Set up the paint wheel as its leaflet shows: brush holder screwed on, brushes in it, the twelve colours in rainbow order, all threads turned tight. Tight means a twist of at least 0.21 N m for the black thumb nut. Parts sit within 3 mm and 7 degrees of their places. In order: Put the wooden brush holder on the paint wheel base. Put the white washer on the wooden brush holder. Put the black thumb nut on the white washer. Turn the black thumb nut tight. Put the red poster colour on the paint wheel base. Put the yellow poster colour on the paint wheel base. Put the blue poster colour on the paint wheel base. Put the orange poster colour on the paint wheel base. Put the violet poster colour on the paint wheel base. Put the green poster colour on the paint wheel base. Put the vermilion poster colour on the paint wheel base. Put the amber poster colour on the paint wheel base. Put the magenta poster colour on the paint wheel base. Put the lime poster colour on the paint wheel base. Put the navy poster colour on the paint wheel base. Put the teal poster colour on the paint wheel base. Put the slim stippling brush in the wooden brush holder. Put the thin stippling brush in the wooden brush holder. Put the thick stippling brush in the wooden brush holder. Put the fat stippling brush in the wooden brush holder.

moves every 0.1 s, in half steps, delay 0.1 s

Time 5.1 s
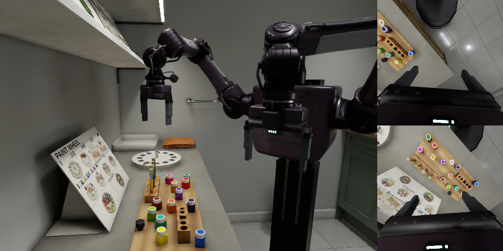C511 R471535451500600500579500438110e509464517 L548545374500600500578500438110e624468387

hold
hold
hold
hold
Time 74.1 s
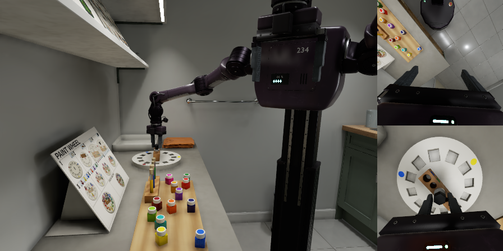C511 R453595583500600499596500473037e520502566 L548499374500600500578500437110e624422385

R503496499502388501500
R504498501500386500500e487476501
R503498499500386500500
R503498499499388502500
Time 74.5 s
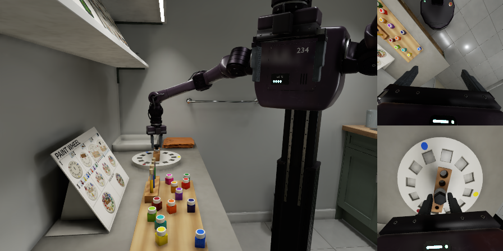C511 R453595583500600500583500556037e518496567 L549499374500600500578500437110e624422386

R504496501499388502500
R504496501500386500500e486472496
R504498501502408501500
R501498498499454502500
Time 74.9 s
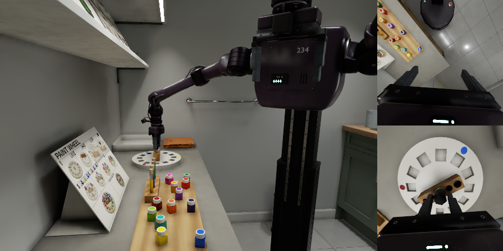C511 R453595583500600500517500599037e516489567 L548498374500600500578500437110e624422385

hold
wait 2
R504496501500500500463
hold
hold
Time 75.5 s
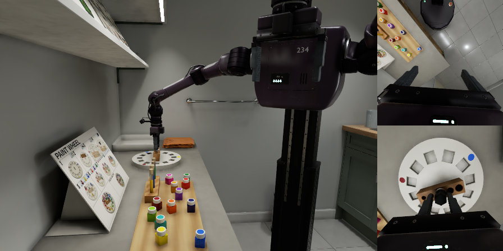C511 R453595583500600499511501599037e516489567 L548499374500600500578500437110e624422385

hold
hold
R504498498
R504498498500522500500
